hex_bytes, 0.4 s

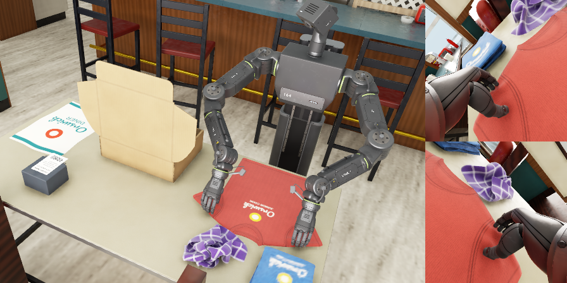R 101 1018 1017, 0 100 0, -41 0 -91, 47, tips 13 9 105, 18 70 106, 4 68 105, -10 69 102, -23 69 92. L 395 1018 890, 0 100 0, 40 0 92, 46, tips 13 -11 104, 18 -70 106, 3 -68 105, -10 -69 102, -23 -69 91. Base. Camera 1031, 5 58 82, 100 -9 0

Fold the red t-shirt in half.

80080080080080080091080283B8017FF7B88008017B58018017B18007FF7AD7FF8008008008008008009648017CC8017FF84B80080184D80180084F8007FF85A7FF800800800
